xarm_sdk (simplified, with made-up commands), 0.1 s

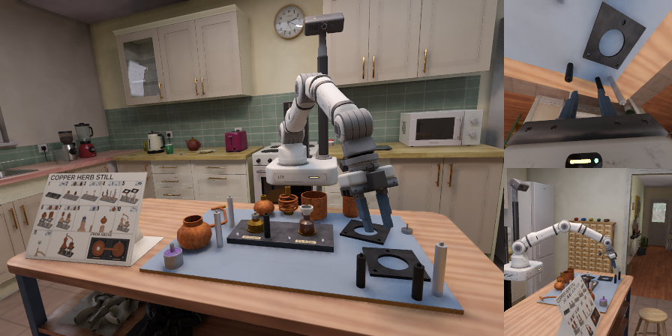R 788 290 152, 26 22 -94, -48 87 7, 36. Base. Camera 1360 196 402, -93 -30 -20, -29 95 -7
arm.set_servo_cartesian([788.4, 290.2, 151.6, 175.6, 19.2, -152.6])
arm.set_gripper_position(280)
base.move(0.0, 0.0, 0.0)

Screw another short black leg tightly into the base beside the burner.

arm.set_servo_cartesian([811.0, 338.6, 141.5, 178.6, 23.8, -142.4])
